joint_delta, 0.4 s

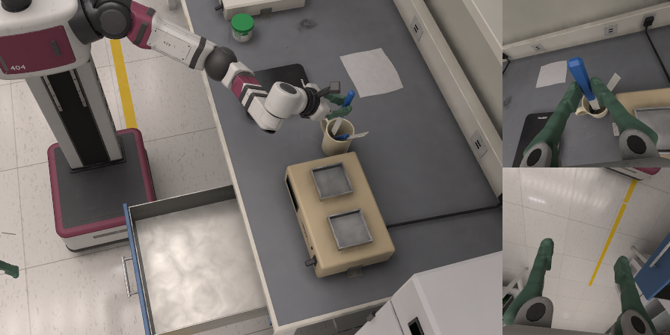R joints 53 7 63 12 -114 13, 562 -212 218, 0 0 -100, 0 100 0, 100. L joints 28 60 67 -3 -92 -106, 389 724 384, -9 84 -53, 99 10 0, 16. Torso joints 732. Camera 1093 244 1530, -45 16 -88, 26 96 4

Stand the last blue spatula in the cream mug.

L466455473469550543484
